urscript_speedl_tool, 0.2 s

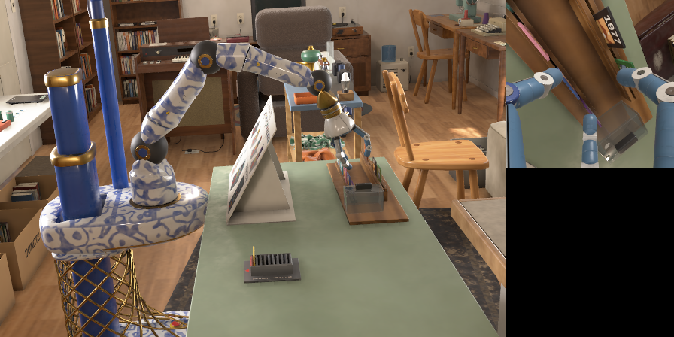R 261 611 1839, 38 93 1, 47 -18 -86, 66, tips 0 -41 147, 35 21 147, -36 21 147. Base. Camera 721, -2 32 95, 100 6 0

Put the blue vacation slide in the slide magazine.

speedl(in_tool([-0.021, -0.018, 0.044, -0.03, 0.01, -0.05]), a=5)
rq_move(136)
set_thumb([0.000, 0.000, 0.000])
set_index([0.000, 0.000, 0.000])
set_middle([0.000, 0.000, 0.000])
set_base([0.000, 0.000, 0.00])
